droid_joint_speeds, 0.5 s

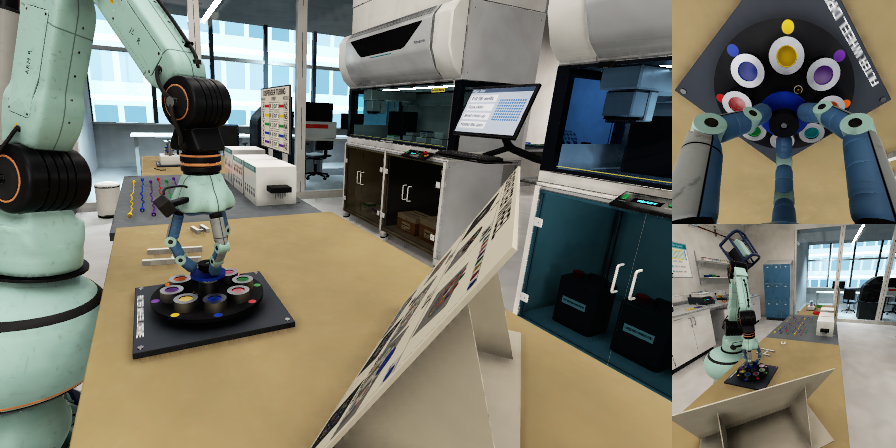R joints 61 1 132 13 43 -164, 151 -284 84, 1 0 -100, -7 100 0, 31, tips 0 -23 147, 21 12 146, -21 12 146. Torso joints 232. Base. Camera -86 -878 328, 63 73 -27, 76 -65 4

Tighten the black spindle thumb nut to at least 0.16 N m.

[-0.01, 0.00, 0.00, -0.01, -0.01, 0.96, 0.92, 0.000, 0.001, 0.000, 0.001, -0.001, 0.001, 0.004, -0.003, 0.002, 0.000, 0.000, 0.000, 0.000]
